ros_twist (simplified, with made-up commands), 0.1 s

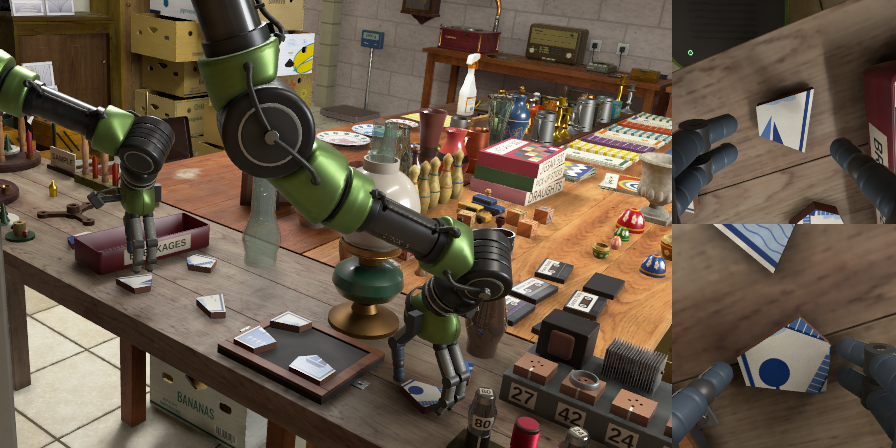R 467 -290 802, 0 0 -100, 14 -99 0, 75, tips 0 -46 146, 12 46 147, -12 46 147. L 207 224 846, 0 0 -100, 8 100 0, 67, tips 0 43 146, 12 -41 147, -12 -41 147. Base. Camera -172 -964 1380, 53 78 -34, 84 -53 9

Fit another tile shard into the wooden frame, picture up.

right_twist: {linear: {x: 0.000, y: 0.000, z: 0.000}, angular: {x: 0.00, y: 0.00, z: 0.00}}
right_gripper: {position: 0.075}
right_thumb: {thumb_x: 0.000, thumb_y: 0.027, thumb_z: 0.004}
right_index: {index_x: 0.000, index_y: -0.012, index_z: 0.000}
right_middle: {middle_x: 0.000, middle_y: -0.012, middle_z: 0.000}
left_twist: {linear: {x: 0.000, y: 0.000, z: 0.000}, angular: {x: 0.00, y: 0.00, z: 0.00}}
left_gripper: {position: 0.067}
left_thumb: {thumb_x: 0.000, thumb_y: 0.000, thumb_z: 0.000}
left_index: {index_x: 0.000, index_y: 0.000, index_z: 0.000}
left_middle: {middle_x: 0.000, middle_y: 0.000, middle_z: 0.000}
cmd_vel: {linear: {x: 0.000, y: 0.000}, angular: {z: 0.00}}
